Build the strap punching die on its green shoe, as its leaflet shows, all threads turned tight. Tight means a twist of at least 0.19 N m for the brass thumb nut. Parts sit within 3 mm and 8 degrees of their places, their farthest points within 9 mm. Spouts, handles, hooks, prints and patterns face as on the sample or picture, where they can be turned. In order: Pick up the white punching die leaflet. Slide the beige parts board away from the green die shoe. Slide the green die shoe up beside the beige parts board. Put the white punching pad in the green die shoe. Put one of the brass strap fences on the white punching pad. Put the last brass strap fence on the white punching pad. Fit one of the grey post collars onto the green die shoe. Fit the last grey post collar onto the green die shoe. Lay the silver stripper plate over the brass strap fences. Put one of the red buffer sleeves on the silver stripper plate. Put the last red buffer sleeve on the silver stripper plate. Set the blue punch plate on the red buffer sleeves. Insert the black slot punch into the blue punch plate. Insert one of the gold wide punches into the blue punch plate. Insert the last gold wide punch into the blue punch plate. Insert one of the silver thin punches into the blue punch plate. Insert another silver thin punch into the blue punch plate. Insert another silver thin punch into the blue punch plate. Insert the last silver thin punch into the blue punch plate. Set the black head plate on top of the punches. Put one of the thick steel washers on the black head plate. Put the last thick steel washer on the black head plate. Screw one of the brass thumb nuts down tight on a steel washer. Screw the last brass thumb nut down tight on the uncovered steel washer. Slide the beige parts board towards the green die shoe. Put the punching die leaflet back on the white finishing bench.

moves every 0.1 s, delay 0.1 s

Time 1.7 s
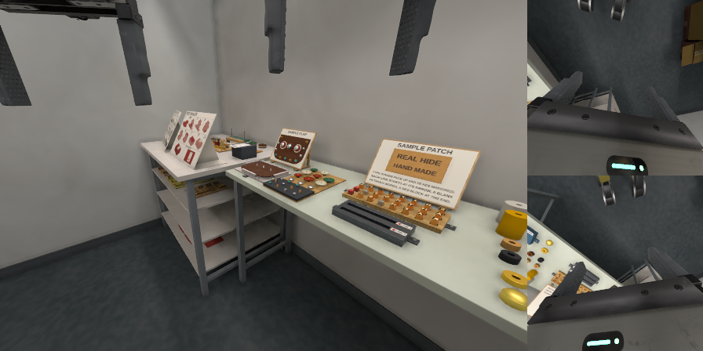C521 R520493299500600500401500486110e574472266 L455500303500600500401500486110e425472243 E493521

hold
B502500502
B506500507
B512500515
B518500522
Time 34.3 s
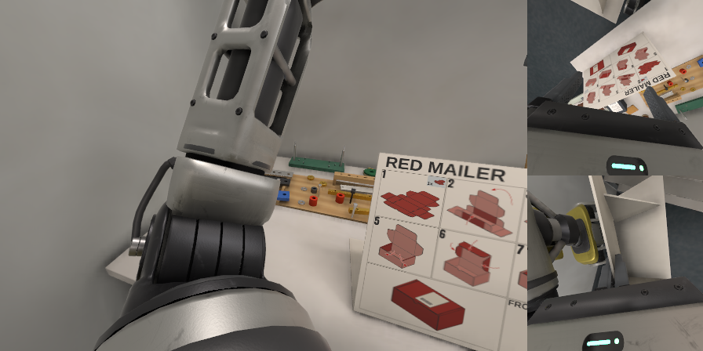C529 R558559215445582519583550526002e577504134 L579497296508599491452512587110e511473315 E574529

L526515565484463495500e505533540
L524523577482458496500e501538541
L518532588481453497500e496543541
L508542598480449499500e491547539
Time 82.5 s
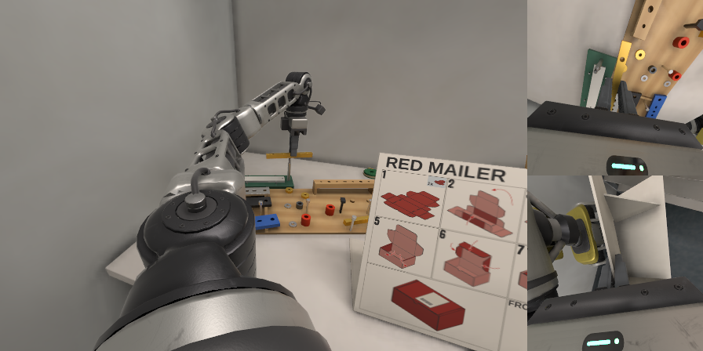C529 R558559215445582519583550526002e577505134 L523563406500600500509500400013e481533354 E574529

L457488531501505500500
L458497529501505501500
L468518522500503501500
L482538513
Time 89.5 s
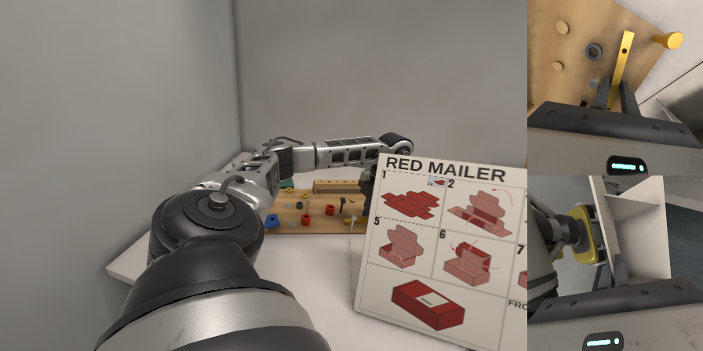C529 R558559215445582519583550526002e577505134 L579595361500600500521500402021e508546351 E574529

L500500500500500500480
hold
hold
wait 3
L500486500
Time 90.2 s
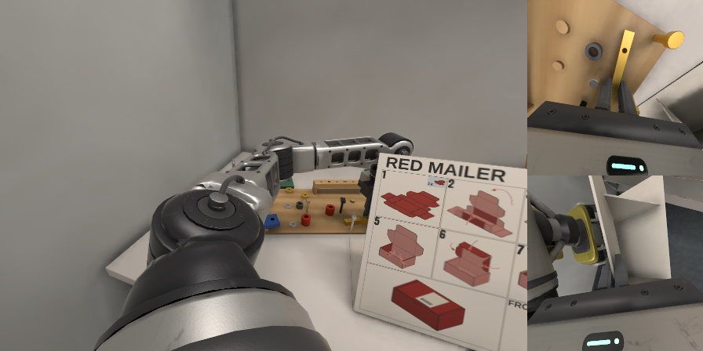C529 R558559215445582519583550526002e577505134 L579596361500600500521500402013e508546351 E574529

L500471500
L500459500
L498455501
L488460507
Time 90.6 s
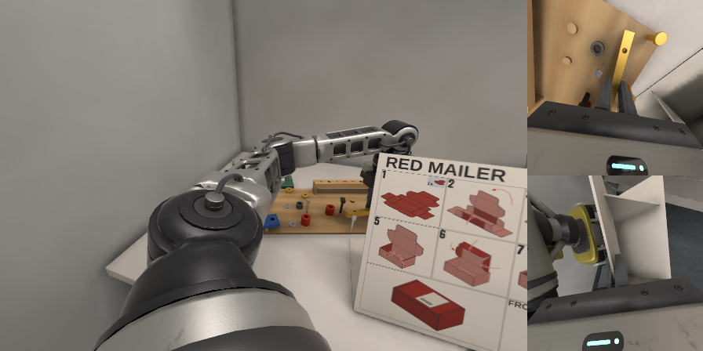C529 R558559215445582519583550526002e577505134 L579586361500600500521500402013e508543351 E574529

L476470515500501500500
L464485522500503500500
L457496526500504500500
L453503528500503500500
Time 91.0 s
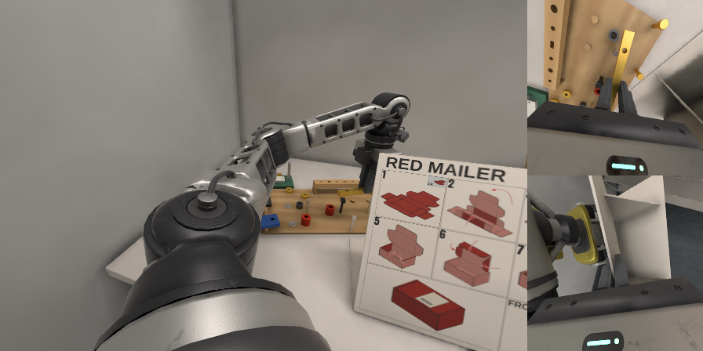C529 R558559215445582519583550526002e577505134 L569573366500600500519500402013e501539353 E574529

L453505528500503500500
L454506528500503500500
L454506528500504500500
L454506528500504500500
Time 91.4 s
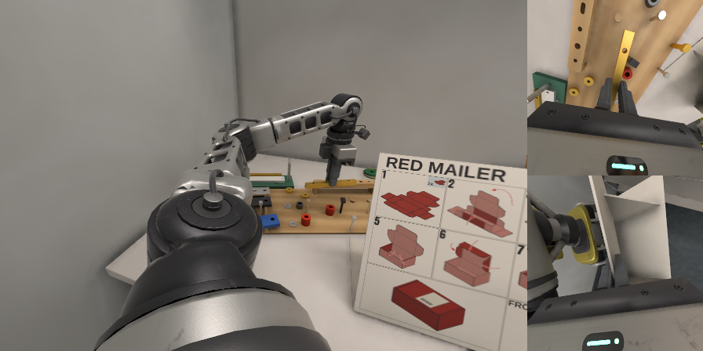C529 R558559215445582519583550526002e577505134 L549576378500600500515500401013e483537354 E574529

L454506527500503500500
L454506527501503500500
L453506528501503501500
L453506528500503501500
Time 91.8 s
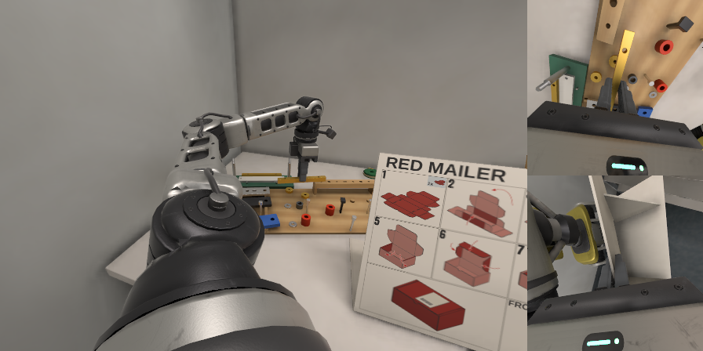C529 R558559215445582519583550526002e577505134 L529579390500600500509500400013e469533351 E574529

L454506528500503500500
L454507528500504500500e484498494
L457508526500504500500
L467510520
